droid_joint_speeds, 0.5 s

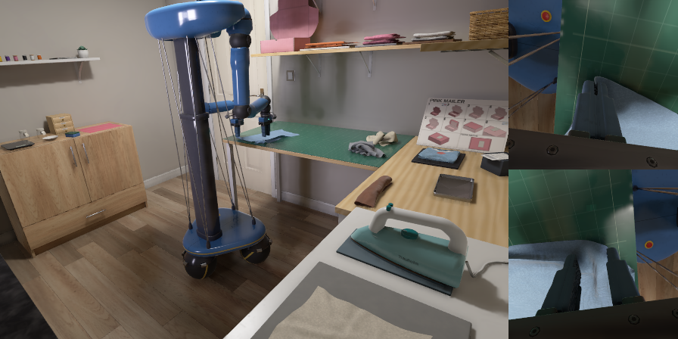R joints -15 -11 108 0 -97 -75, 355 -140 865, 0 0 -100, -100 0 0, 32. L joints -21 -11 101 1 -94 -69, 337 114 832, -6 0 -100, 100 0 -6, 2. Torso joints 787. Base. Camera -1194 -1401 1380, 70 62 -36, 65 -76 -6

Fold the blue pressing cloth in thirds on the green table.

[0.47, 0.04, -0.02, 0.00, -0.02, -0.47, 0.66, 0.00, 0.00, 0.00, 0.00, 0.00, 0.00, 0.98, 0.000, 0.000, 0.000, 0.000]
